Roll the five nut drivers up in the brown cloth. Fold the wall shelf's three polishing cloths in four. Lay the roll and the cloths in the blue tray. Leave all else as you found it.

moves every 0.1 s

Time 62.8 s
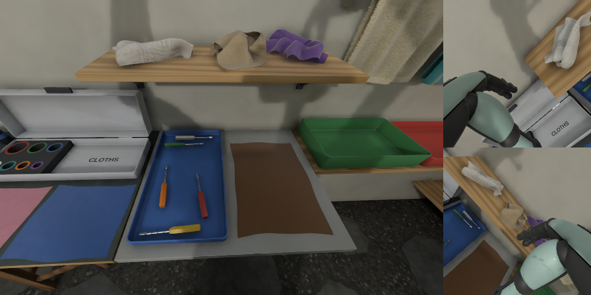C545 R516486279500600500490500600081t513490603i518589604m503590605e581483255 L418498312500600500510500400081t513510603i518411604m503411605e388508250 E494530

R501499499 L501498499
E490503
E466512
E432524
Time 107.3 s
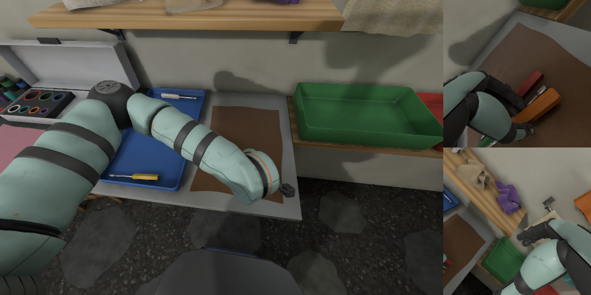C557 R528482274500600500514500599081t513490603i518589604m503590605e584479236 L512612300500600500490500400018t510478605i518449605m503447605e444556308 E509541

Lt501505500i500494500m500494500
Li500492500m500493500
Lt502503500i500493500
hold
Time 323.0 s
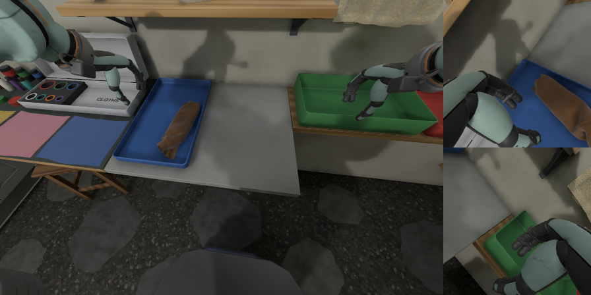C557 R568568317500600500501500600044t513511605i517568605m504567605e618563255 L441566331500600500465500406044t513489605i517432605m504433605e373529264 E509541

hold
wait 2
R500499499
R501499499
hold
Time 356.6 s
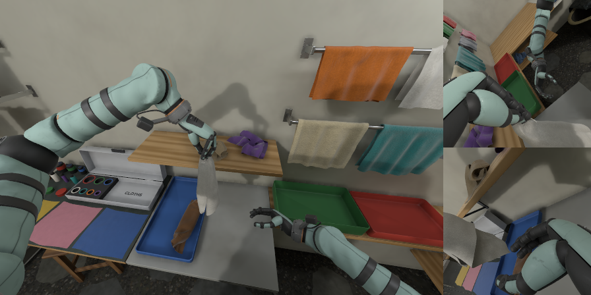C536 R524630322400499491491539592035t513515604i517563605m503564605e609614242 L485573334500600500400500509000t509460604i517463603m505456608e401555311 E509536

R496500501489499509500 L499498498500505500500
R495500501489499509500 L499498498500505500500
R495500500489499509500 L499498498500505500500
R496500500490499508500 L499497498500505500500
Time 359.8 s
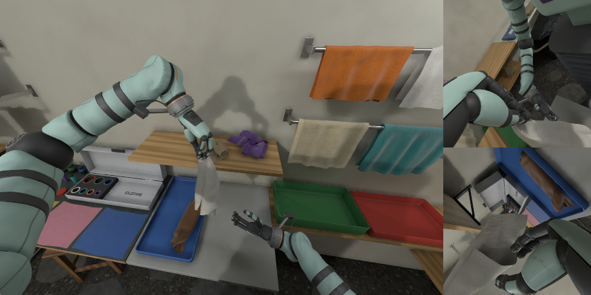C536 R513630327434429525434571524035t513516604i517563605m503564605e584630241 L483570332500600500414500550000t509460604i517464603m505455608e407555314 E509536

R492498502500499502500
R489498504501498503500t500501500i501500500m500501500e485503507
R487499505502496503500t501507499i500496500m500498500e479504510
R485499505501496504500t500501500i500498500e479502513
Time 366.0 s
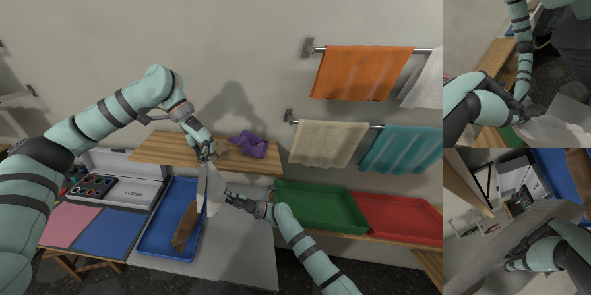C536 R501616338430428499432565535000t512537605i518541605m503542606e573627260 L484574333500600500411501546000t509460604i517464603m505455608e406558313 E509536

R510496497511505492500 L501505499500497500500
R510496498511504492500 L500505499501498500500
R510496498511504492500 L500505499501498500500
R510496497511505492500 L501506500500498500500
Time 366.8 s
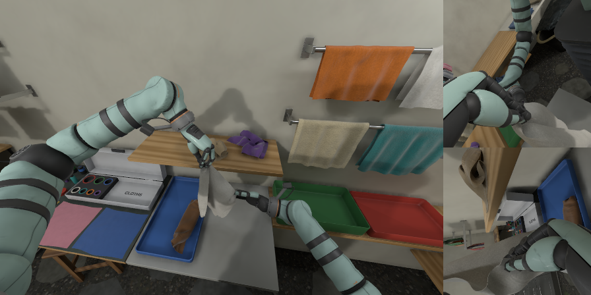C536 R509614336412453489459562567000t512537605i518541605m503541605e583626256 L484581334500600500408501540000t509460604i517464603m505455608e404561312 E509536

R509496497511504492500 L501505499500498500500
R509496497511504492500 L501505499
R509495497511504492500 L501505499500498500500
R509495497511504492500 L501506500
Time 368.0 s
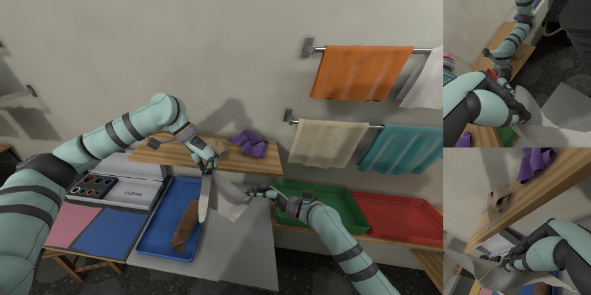C536 R521612334400495496495529596000t512537605i518541605m503541605e593625247 L485590335500600500405500532000t509460604i517464603m505455608e403567311 E509536

R508496497511504491500 L500505499501498500500
R508495497511504491500 L501505499500498500500
R507495496511504492500 L501505500500498500500
R507496496511505492500 L501505500500498500500
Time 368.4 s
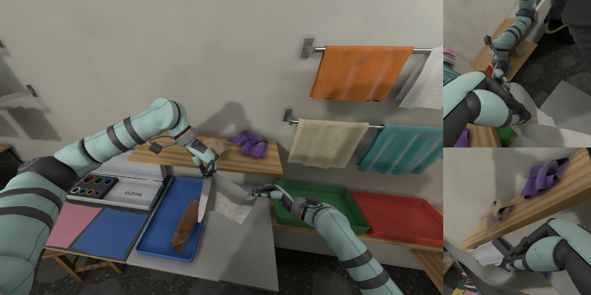C536 R524611333400508501503515599000t512538605i518541605m503541605e594625243 L485593336500600500405500530000t509460604i517464603m505455608e403569311 E509536

R507495497511505492500 L501505500500498500500
R506494497510504491500 L501505500501498500500
R505494497506502489500 L500506500501498500500
R504494497501501487500 L500506500500498500500
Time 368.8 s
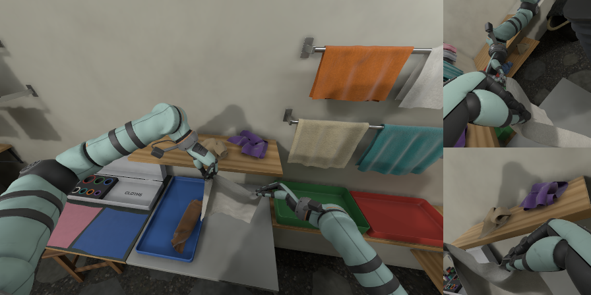C536 R527610333403524509510500600000t512538605i518541605m503541605e596624241 L486596336500600500404500527000t509460604i517464603m505455608e403571311 E509536

R504494498498501486500 L501505501500498500500
R504494498498501486500 L501505501500498500500
R503493498499501486500e507491512 L500505500500498500500
R503493498498501485500e507490514 L500505500500498500500
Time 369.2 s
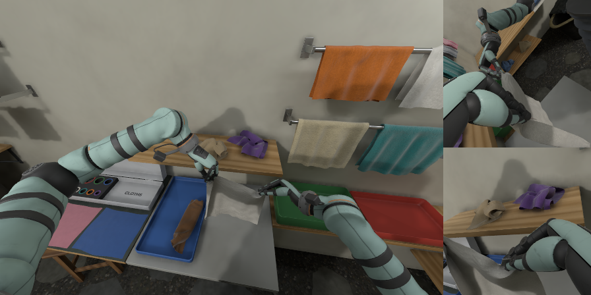C536 R529608332411545510511500599000t512538605i518541605m503540605e600620245 L486599337500600500403500524000t509460604i517464603m505456608e403573310 E509536

R503492497498501485500 L500505500500498500500
R503492498499501485500 L500505500500498500500
R502492498498501485500 L501505501501498500500
R502492498498501486500 L501505501501498500500
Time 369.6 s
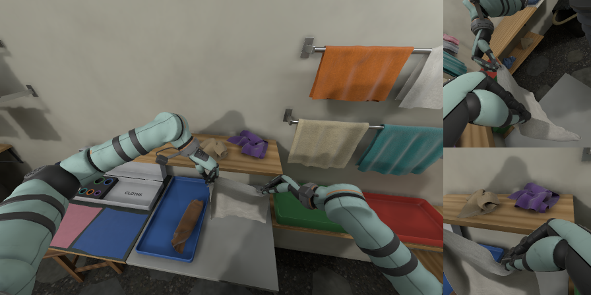C536 R531606332422562510513500599000t512538605i518541605m503540605e604614253 L486602338500600500402500521000t509460604i517464603m505456608e403574310 E509536

R502493499499501487500 L501505500500498500500
R502493499499501488500 L500504500500498500500
R501494498499500491500 L500503500
R500495498499500493500 L500501499
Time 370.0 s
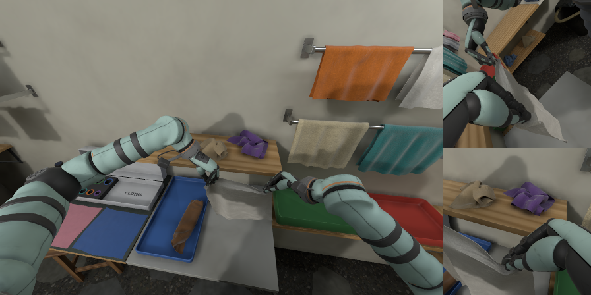C536 R532604331435576510514500599000t512538605i518542605m503540605e607608260 L487604338500600500402500519000t509460604i517464603m505455608e403576309 E509536

L500500499
hold
hold
L500498499500499500500
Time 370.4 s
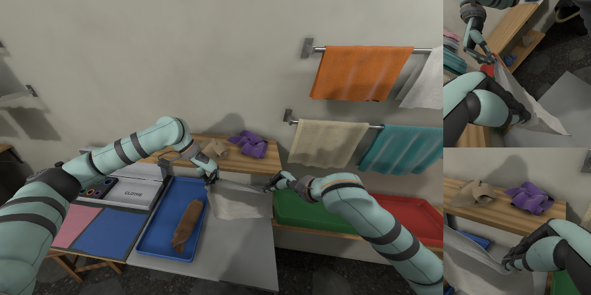C536 R532604331437577510515500599000t512538605i518542605m503540605e607606261 L487604338500600500402500518000t509460604i517464603m505455608e403576309 E509536

hold
hold
hold
hold
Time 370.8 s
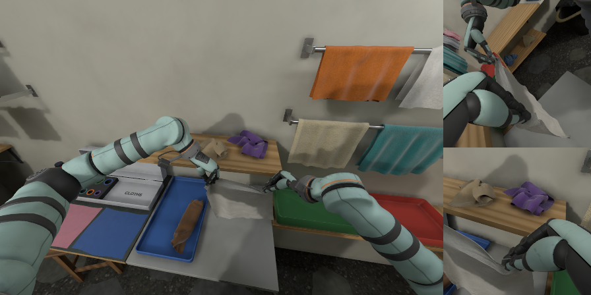C536 R532604331437577510515500599000t512538605i518542605m503540605e607606261 L487604338500600500402500518000t509460604i517464603m505455608e403576309 E509536

hold
hold
hold
hold
hold
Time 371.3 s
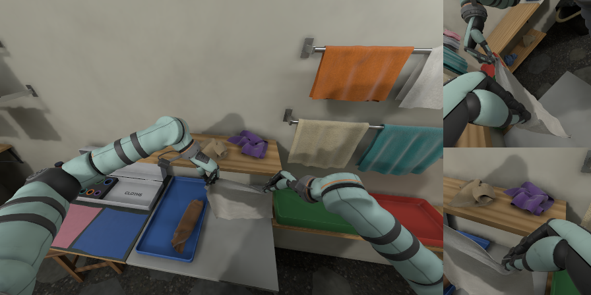C536 R532604331437577510515500599000t512538605i518542605m503540605e607606261 L487604338500600500402500518000t509460604i517464603m505455608e403576309 E509536

hold
hold
hold
hold
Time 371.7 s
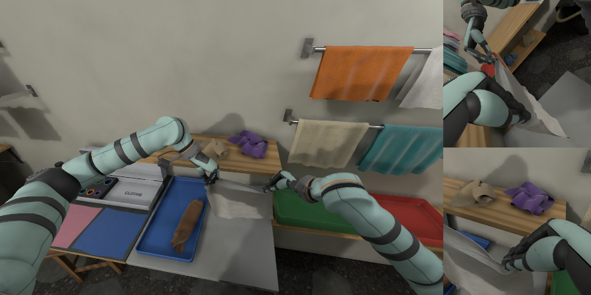C536 R532604331437577510515500599000t512538605i518542605m503540605e607606261 L487604338500600500402500518000t509460604i517464603m505455608e403576309 E509536

R500501494 L499501494501502500500
R500503490 L498503489502503500500
R500506485500499501500 L496505484503504500500
R500509481500498501500 L496508481503506500500
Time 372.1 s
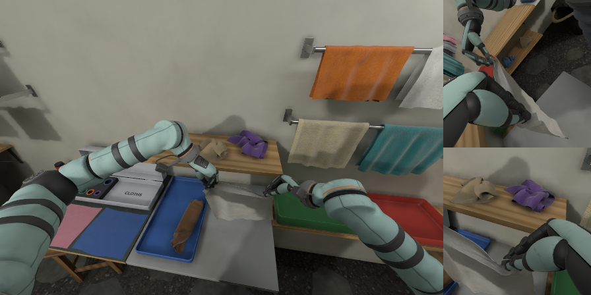C536 R532606328436576509514500599000t512538605i518542605m503540605e607608257 L486606334500600503402500522000t509460604i517464603m505455608e401577308 E509536

R501511480500498501500 L496510479504507500500
R501513480500498501500 L495512478505507500500
R500515480500498501500 L495514479505507501500t505486495i500507497
R500516481500498501500 L495515479504508501500t505487495
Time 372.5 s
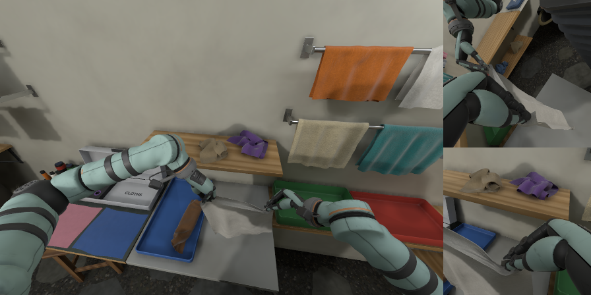C536 R532612319434575508511500599000t512538605i518542605m503540605e609612248 L484612326500599510406497533000t508460604i516464603m505455609e397581304 E509536

R501516482499499502500e498511475 L496516480504508500500t506484494i500508496m499513493e495515490
R501518482498499502500 L496517481505507500500t508481492i501509495m500514492
R500519483497499502500 L496518482505506501500t508478490i500511494m502515492
R500520484496500502500 L495519482505505501500t508477488i499512493m504515491
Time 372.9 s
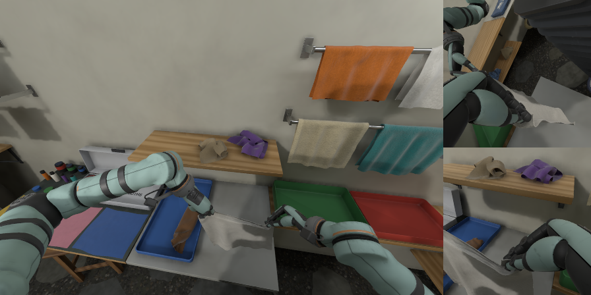C536 R532620313432573505510502600000t512538605i518542605m503540605e608616237 L483619319502599516409495542000t508459603i517466602m500455608e394587300 E509536

R500522486496500502500 L496521483506505501500t508475487i498512493m505517491
R500522489496500502500 L497522486506505501500t508475486i498513492m504518490
R501520495497500502500 L498521493505504500500
R501520501497500501500 L498520499505503500500
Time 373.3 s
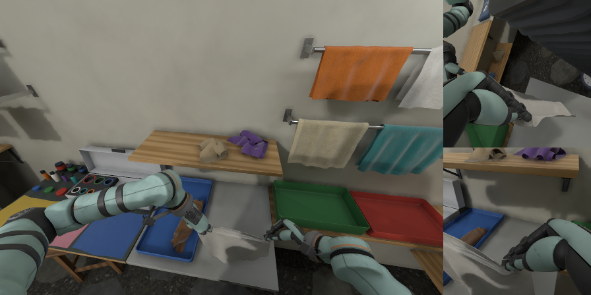C536 R532631308429571501510508599000t512538605i518542605m503540605e607619229 L481630313503597525413490549000t509454602i517466602m502454609e393594295 E509536

R501519508497500500500 L499519506505503501500
R502518513497500500500 L500518512505502501500
R503517518497500500500 L501518517505501500500e507514495
R503517521497500500500 L502518519506501500500
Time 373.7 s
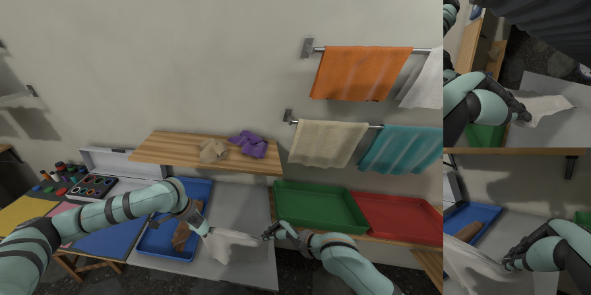C536 R533640313429570498510513599000t512538605i518542605m503540605e605620232 L482639318503595532415486551000t509454602i517466602m502454609e395599292 E509536

R503516522498500500500 L502517521506501500500
R503516521498500500500 L501517521505501500500
R503516520498500500500 L501517520505501500500
R503516519 L501517519505500500500
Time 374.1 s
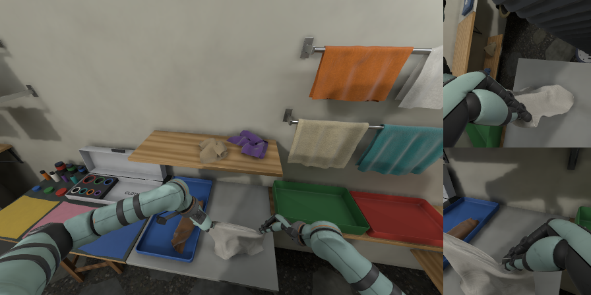C536 R533648322428569495509517598000t512538605i518542605m503540605e603620239 L482647327504592539416482552000t509454602i517466602m502454609e398604291 E509536

R503516519499500499500 L501516518505500500500
R502515519 L501516519505500500500
R502515519 L501516519504499500500
R503515519 L501516518504499500500
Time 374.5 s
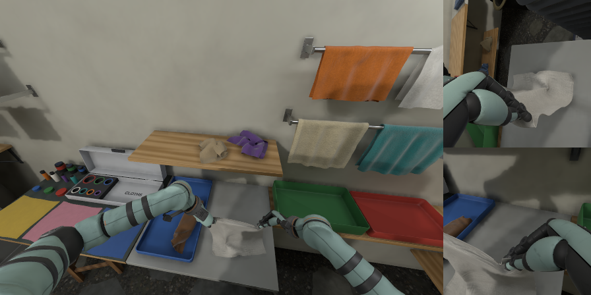C536 R534655331428570494509518598000t512538605i518542605m503540605e600621245 L483655336504589545417479551000t509454602i517466602m502454609e403608291 E509536

R503515519 L501516519505499499500
R503514519 L501515519505499499500
R502513517 L501514518504500500500
R502511515 L501512515503500500500
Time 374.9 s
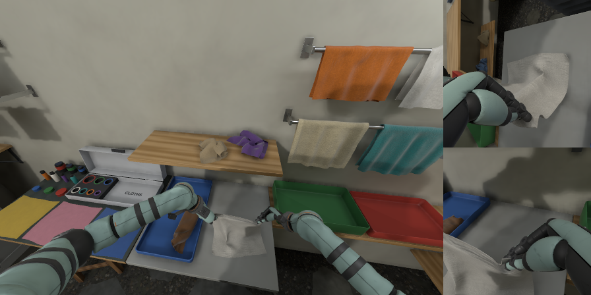C536 R535663339428570494509518598000t512538605i518542605m503540605e596621252 L484662344505586550416476549000t509454602i517466602m502454609e407611291 E509536

R502508512 L500508512503499500500
R502505509 L500505509503499500500
R501501505 L500502505
R501499501
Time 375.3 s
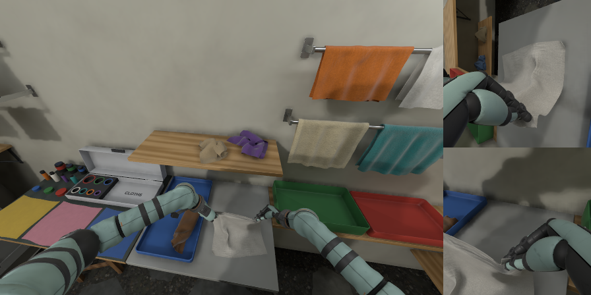C536 R535666343428570494509518598000t512538605i518542605m503540605e594621255 L484666348505585553416475548000t509454602i517466602m502454609e409612291 E509536

hold
hold
hold
R502499503 L500499502
R503500506501500501500 L501500505501500500500
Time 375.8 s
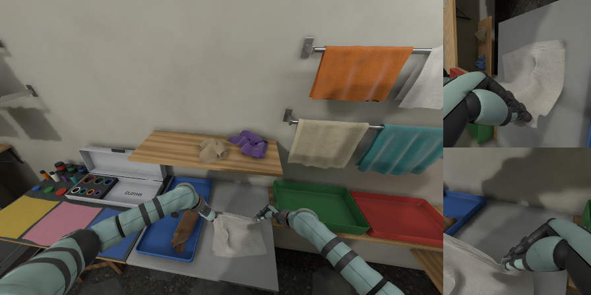C536 R536666343429570494509518598000t512538605i518542605m503540605e593621256 L485666348505585553416475548000t509454602i517466602m502454609e410612292 E509536

R504501508 L501502509502501500500
R505501511501501501500 L502503511503501501500
R505502514501501501500 L503503512503500501500
R506503515501501502500 L503504514503500501500e512503503
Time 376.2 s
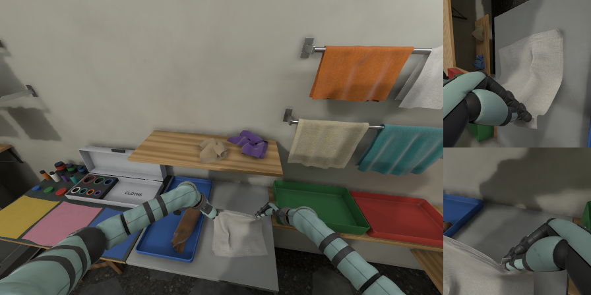C536 R537668348427568496510516598000t512538605i518542605m503540605e591620259 L486668353505583556417472549000t509454602i517466602m502454609e413612293 E509536

R506504515501500502500 L503504515504501500500
R506503515501500502500 L503504514504501500500
R506503515501501502500 L503503514504501501500
R506503515501501501500 L503503514504501501500
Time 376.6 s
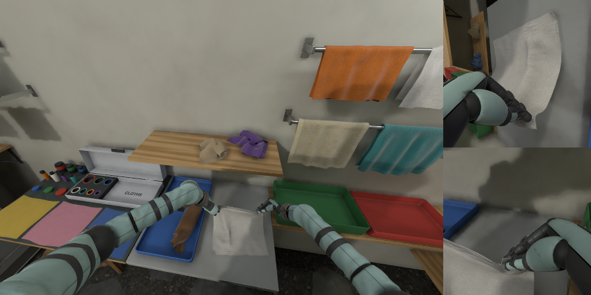C536 R539670355425566497509515598000t512538605i518542605m503540605e587619264 L488670359506580560419469549000t509454602i517467602m502454609e418613295 E509536

R505502514501500501500 L502503513503500501500
R505502512501500501500 L502503511503500500500
R505501509501501501500 L501502509503500500500
R503500506 L501500507
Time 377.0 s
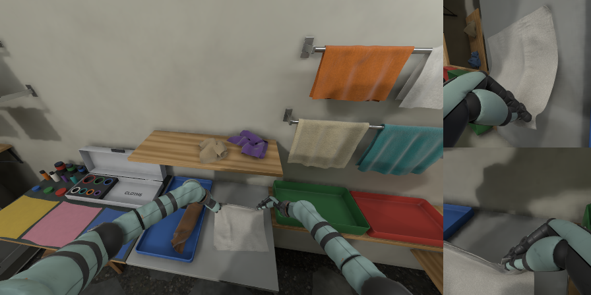C536 R541672360423564498510514598000t512538605i518542605m503540605e583618269 L489672364506577563419467549000t509454602i517467602m502454609e422613296 E509536

L500499503501500500500
R502497501
hold
hold
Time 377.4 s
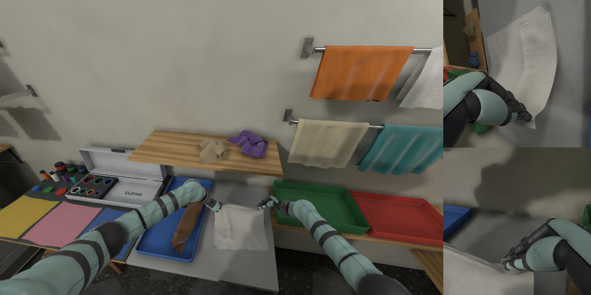C536 R541672361423564499510514598000t512538605i518542605m503540605e582617270 L489672365507577564420466549000t509454602i517467602m502454609e423613297 E509536

hold
hold
R501497496502499500500 L500498497499499500500
R502497492503499500500 L500498492497499501500
R503497487504499499500 L501498487496499501500
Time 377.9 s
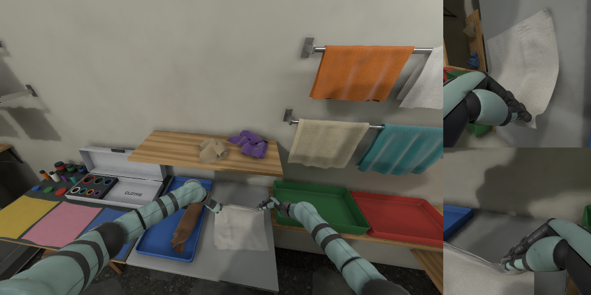C536 R542673359423564500509511599000t512538605i518542605m503540605e583619268 L490673362506578562420467550000t509454602i517467602m502454609e423613296 E509536

R503498484505499498500 L502497483495499500500
R503498482505498498500 L502498481493500500500
R503498480506498498500 L502499479492500501500
R503498480506498498500 L502499479492499501500
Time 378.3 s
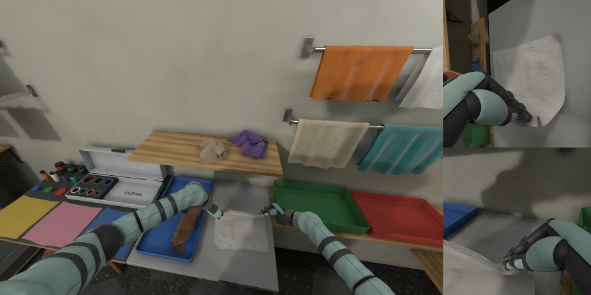C536 R543673351426567504507502600000t512538605i518542605m503540605e587622259 L491673354505584554420471553000t509454602i517467602m502454609e421613295 E509536

R503499481506498498500 L502499480492499501500
R502502482506498499500 L502501480492499501500
R502505482505498499500 L501504480492499500500
R502507482505498498500 L501507481492499500500
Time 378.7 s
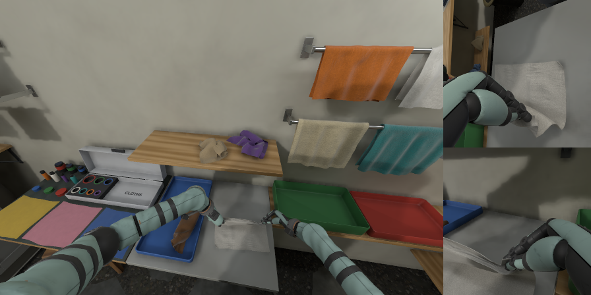C536 R544675343427568507504494600000t512538605i518542605m503540605e589625250 L492675345504590544419477555000t509454602i517467602m502454609e420614294 E509536

R502509483505499498500 L502510481492499501500
R501511484505499498500 L501512482492499501500
R501512484505499498500 L500513482492499500500
R501511485505499498500 L501513483492499500500
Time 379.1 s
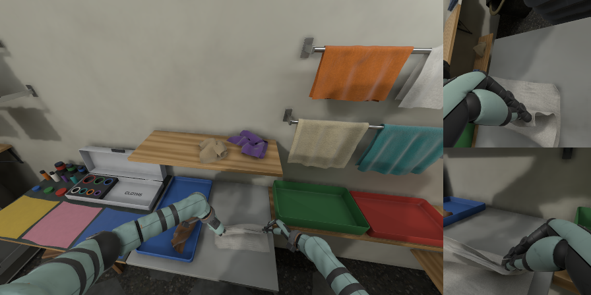C536 R544681337429570512503487599000t512538605i518541605m503540605e587629242 L493681337503594533419483556000t509454602i517467602m502454609e421616292 E509536

R501511485505499497500 L501513484492499501500
R501512486505499497500 L500513484492499501500t507479488
R501513486505500498500 L500514485492499500500
R500512488504500498500 L501514487492499500500
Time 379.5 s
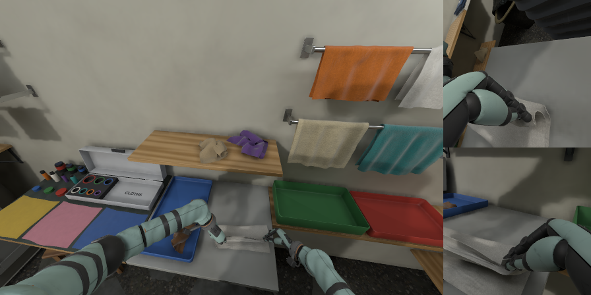C536 R545687331432571516502479598000t512538605i518541605m503540605e583632236 L493688330502598521419489557000t509454602i517467602m502454609e424618291 E509536

R500511489503500498500 L500513489493499501500
R500508492503500498500 L500510491495499501500
R501506494 L500506493497500500500
R500502497501499500500 L499503497498500500500
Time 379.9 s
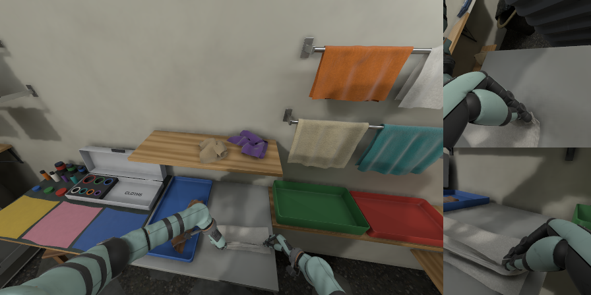C536 R545691328433572519501476597000t512538605i518541605m503540605e579633233 L494692327501599514418493557000t509454602i517467602m502454609e427620290 E509536

L499500499
hold
hold
hold
R500499497501501499500 L499499498
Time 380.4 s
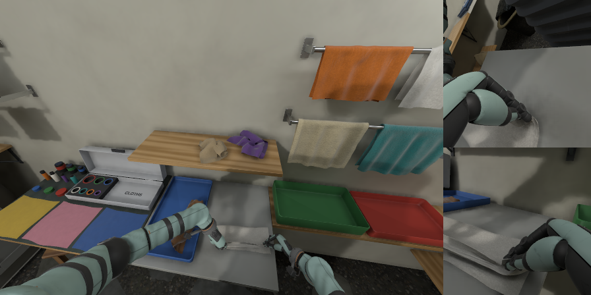C536 R545691328433572518501476597000t512538605i518541605m503540605e578633234 L494692327501599514418493557000t509454602i517467602m502454609e427620290 E509536

R500499496502501499500 L500499497500501500500
R499498495502500499500 L500498496501502500500
R499498493503501498500 L500498495501502501500
R499498492504501498500 L500498494500502501500
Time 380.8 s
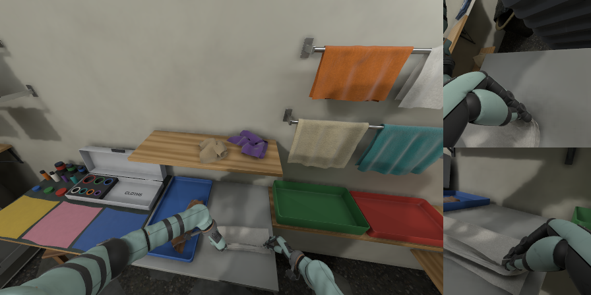C536 R545691326435572522501472596000t512538605i518541605m503540605e577634230 L494692325501599514420492559000t509454602i517467602m502454609e426620290 E509536

R499498492504501499500 L500498494500502500500t506485493i499508496m503515492
R499498492504501499500 L500499495500502500500t505493497i499503498m502513493
R499499492503501498500 L500498495500503500500m503512494
R499499494502501499500 L500498496t505492497
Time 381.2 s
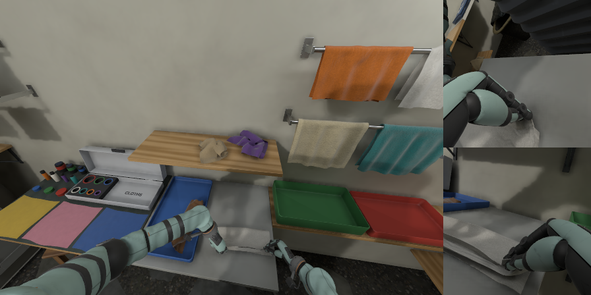C536 R545691323436573527502467594000t511538605i518541605m503540605e574635226 L494692323501599514422492562000t509456603i519465603m500456608e426620290 E509536

R499499496502501499500 L500499497500501500500i497504498
L500499498
hold
Li499506497
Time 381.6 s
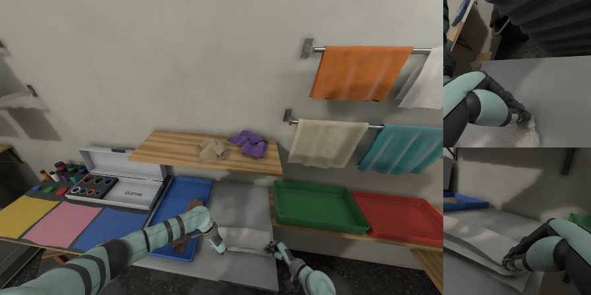C536 R544691323437573528503466594000t511538605i518541605m503540605e573635225 L494692322501599514423492563000t509457603i516464603m501457608e426620289 E509536

hold
hold
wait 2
L499499500
hold
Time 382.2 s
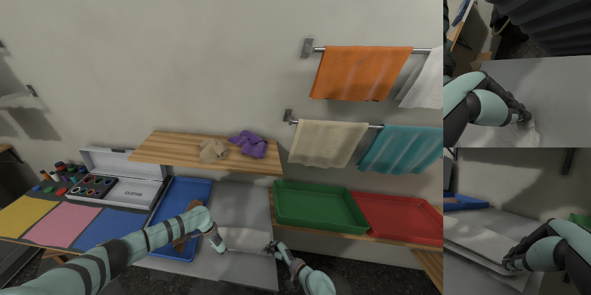C536 R544691323437573528503466594000t511538605i518541605m503540605e573635225 L494692323501599514423492563000t509457603i517465603m501457608e426620290 E509536

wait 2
Rt504526487i497483491m501493496 Lt505493497i499503498m503508495
Rt502509496i499496498m501504499 Lt504504501i501491503m502499498
Rt501487500i500512500m500513500 Lt504514501i501484503m501490499
Rt501481500i500517500m500518501 Lt504517501i501481503m501488498
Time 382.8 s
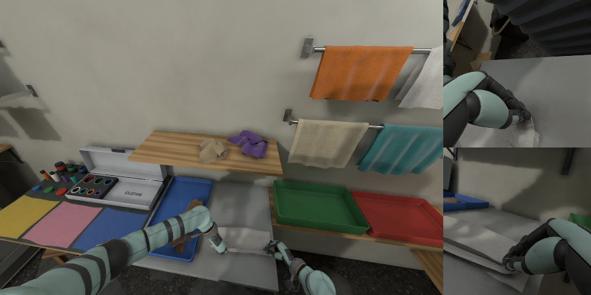C536 R544691323437573528503466594000t512538604i518544605m503545604e573635224 L494692323501599514423492563000t509459603i517462604m502453607e426620290 E509536

Rt502480500i499515500m500516501 Lt505518502m500489498
Rt501487499i499511499 Lt502514501i500488500m501494499
Rt500495500i499504500m501503500
hold
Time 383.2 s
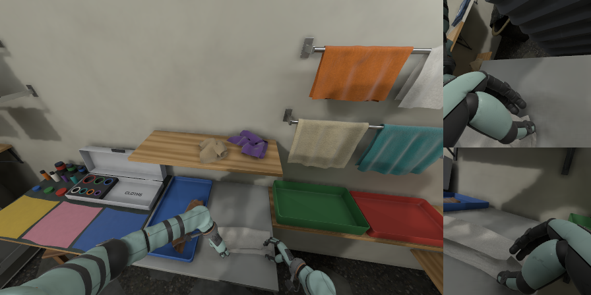C536 R544691323437573528503466594028t513519604i517560605m503560605e573635224 L494692323501599514423492563022t513478604i518444605m503443605e426620289 E509536

Rm500499500
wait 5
R499498499
hold
hold
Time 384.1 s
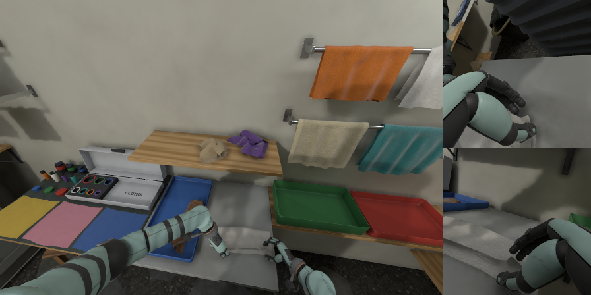C536 R544691323437573528503466594028t513519605i517560605m503560605e573635224 L494692323501599514423492563024t513479604i518442605m504443605e426620289 E509536

L500495499501498500500t500503500i500497500m500496500
L500492498501495499500t500506500i500494500m500494500
L499490497501492498500
L499488496502489498500
